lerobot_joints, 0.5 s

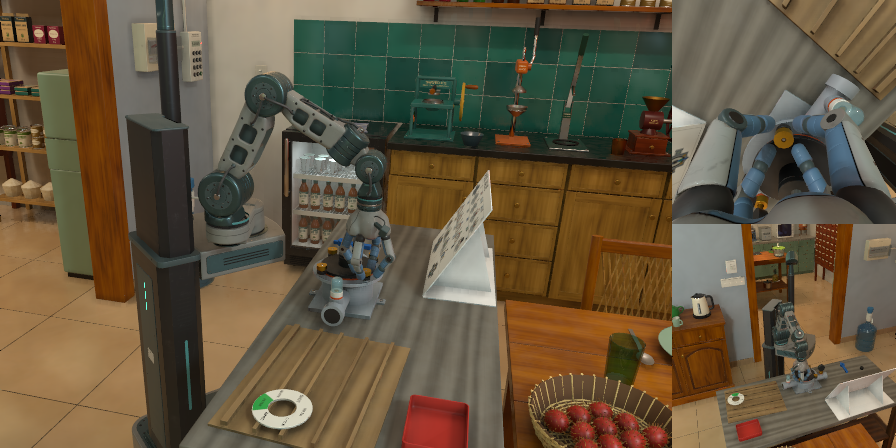R joints 127 -81 17 112 0 51 -164, 206 -392 117, 0 0 -100, -47 89 0, 38, tips 0 -29 157, 29 0 157, 0 28 157, -29 0 157. Torso joints 581. Base. Camera -637 -1403 705, 56 76 -34, 81 -58 3
{"j1.pos": 127.2, "j2.pos": -80.9, "j3.pos": 17.5, "j4.pos": 111.7, "j5.pos": 0.4, "j6.pos": 50.7, "j7.pos": -164.4, "grip.pos": 24, "thumb_x.pos": 0.0, "thumb_y.pos": -29.0, "thumb_z.pos": 157.2, "index_x.pos": 28.7, "index_y.pos": 0.0, "index_z.pos": 157.3, "middle_x.pos": 0.0, "middle_y.pos": 28.4, "middle_z.pos": 157.0, "ring_x.pos": -29.1, "ring_y.pos": 0.0, "ring_z.pos": 157.2, "t1.pos": 580.8, "forward.pos": 0.0, "left.pos": 0.0, "turn_left.pos": 0.0}

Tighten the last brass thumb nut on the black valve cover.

{"j1.pos": 127.2, "j2.pos": -80.9, "j3.pos": 17.6, "j4.pos": 111.8, "j5.pos": 0.4, "j6.pos": 50.5, "j7.pos": -164.3, "grip.pos": 11, "thumb_x.pos": 0.0, "thumb_y.pos": -18.0, "thumb_z.pos": 157.2, "index_x.pos": 18.1, "index_y.pos": 0.0, "index_z.pos": 157.4, "middle_x.pos": 0.0, "middle_y.pos": 17.4, "middle_z.pos": 157.0, "ring_x.pos": -18.1, "ring_y.pos": 0.0, "ring_z.pos": 157.2, "t1.pos": 580.8, "forward.pos": 0.0, "left.pos": 0.0, "turn_left.pos": 0.0}
